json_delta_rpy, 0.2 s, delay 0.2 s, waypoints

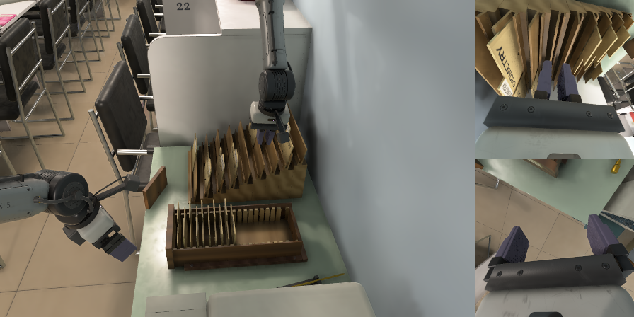R 276 11 197, 2 39 -92, 100 -5 0, 94. L 254 485 205, -19 3 -98, -63 -77 9, 14. Base. Camera 800 -163 780, -56 56 -61, 70 71 1

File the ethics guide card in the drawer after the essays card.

{"right": {"position": {"x": -0.7, "y": 0.0, "z": -0.4}}, "left": {"position": {"x": -50.4, "y": 91.4, "z": 30.0}, "rotation": {"roll": 0.7, "pitch": 2.8, "yaw": -0.5}}, "base": {"forward": 0.2, "left": -0.1, "turn_left": 0.0}}
